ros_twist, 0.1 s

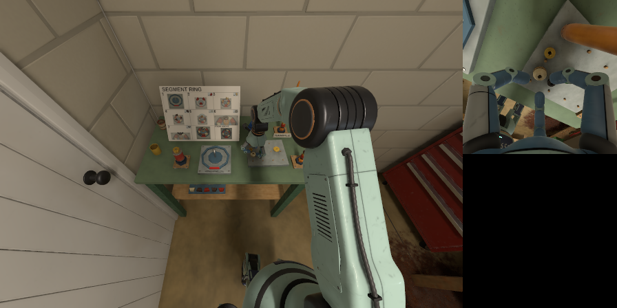R 532 191 59, 0 1 -100, 29 -96 -1, 35, tips 0 -26 133, 22 13 133, -22 12 132. Base. Camera 42 223 713, 57 10 -82, 18 -98 0

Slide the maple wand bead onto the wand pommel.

twist: {linear: {x: 0.001, y: 0.000, z: -0.034}, angular: {x: 0.00, y: 0.00, z: 0.00}}
gripper: {position: 0.035}
thumb: {thumb_x: 0.000, thumb_y: 0.000, thumb_z: 0.000}
index: {index_x: 0.000, index_y: 0.000, index_z: 0.000}
middle: {middle_x: 0.000, middle_y: 0.000, middle_z: 0.000}
cmd_vel: {linear: {x: 0.000, y: 0.000}, angular: {z: 0.00}}
